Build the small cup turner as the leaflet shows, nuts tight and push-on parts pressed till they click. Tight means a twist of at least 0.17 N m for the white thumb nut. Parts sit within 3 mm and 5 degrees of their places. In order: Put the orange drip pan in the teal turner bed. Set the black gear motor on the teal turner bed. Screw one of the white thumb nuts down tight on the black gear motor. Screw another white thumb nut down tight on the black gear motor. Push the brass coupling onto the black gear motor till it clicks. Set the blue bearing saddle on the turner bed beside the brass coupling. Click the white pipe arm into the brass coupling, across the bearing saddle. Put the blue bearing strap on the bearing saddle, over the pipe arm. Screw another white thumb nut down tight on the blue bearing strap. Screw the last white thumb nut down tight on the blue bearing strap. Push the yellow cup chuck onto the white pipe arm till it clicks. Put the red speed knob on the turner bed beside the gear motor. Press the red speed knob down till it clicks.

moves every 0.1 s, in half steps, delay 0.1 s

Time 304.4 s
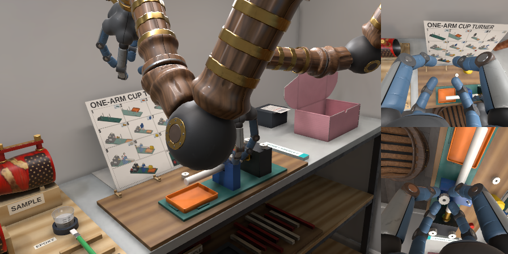C519 R524598473500600501466499594032t500474678i525500678m500526679r474500679e623534506 L456532480476582552516450585054t500537679i536500679m500464679r463500679e502546373

R502498500498396500500m500501500e473438567
R502498498498398500500
R502498500500398500500
R502498500500398500500e465436550
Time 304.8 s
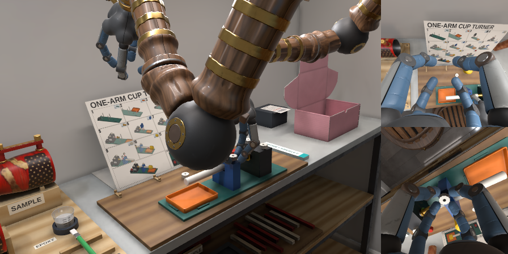C519 R524598473500600501414499551033t500474678i526500678m500526679r474500679e619524517 L456532480476582552516450585054t500537679i536500679m500464679r463500679e502546373

R502498500498398498500
R502498500498398498500
R502498500500398500500e465436536
R502496500500396500500
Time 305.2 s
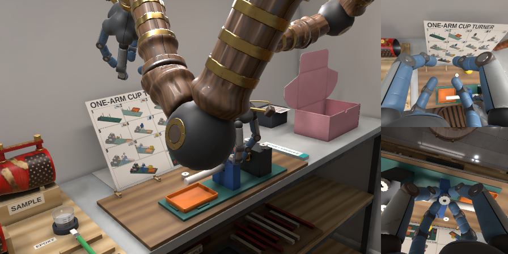C519 R524598473500600501406500467033t500474678i526500678m500527679r474500679e609507528 L456532480476582552516450585054t500537679i536500679m500464679r463500679e502546373

R502496500498396500500
R502498500498398500500e466438521
R504498499500398500500
R504498499500398500500
